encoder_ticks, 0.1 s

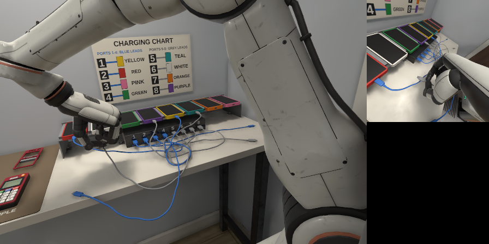R joints -46 19 89 -65 106 103, 530 296 72, 16 9 -98, 16 -98 -6, 0, tips 23 59 154, 27 76 157, 9 64 89, -15 61 80, -31 60 72. Torso joints 310. Base. Camera -71 268 343, 87 -34 -36, -39 -92 -7
1523,2265,3058,1305,3252,3217,0,23,59,154,27,76,157,9,64,89,-15,61,80,-31,60,72,310,0,0,2048

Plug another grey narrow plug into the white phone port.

1565,2347,2936,1280,3340,3168,0,27,77,144,30,57,145,9,64,89,-14,60,79,-31,59,72,310,0,0,2048
